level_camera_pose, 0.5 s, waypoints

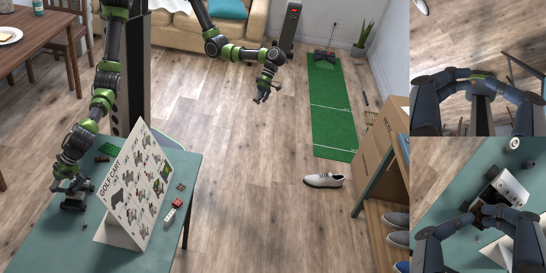R -404 1078 899, -2 100 -2, 76 3 64, 11, tips 0 -14 129, 12 14 131, -12 14 131. L 371 980 1452, 0 100 0, -58 0 -82, 20, tips 0 19 129, 12 -18 131, -12 -18 131. Base. Camera 1142, 7 64 76, 99 -10 0
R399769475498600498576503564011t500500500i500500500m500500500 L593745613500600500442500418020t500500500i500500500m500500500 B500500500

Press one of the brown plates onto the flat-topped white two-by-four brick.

R399768475498600498576503564000t500505497i500495497m500495498 L593745613500600500442500418021 B499501500
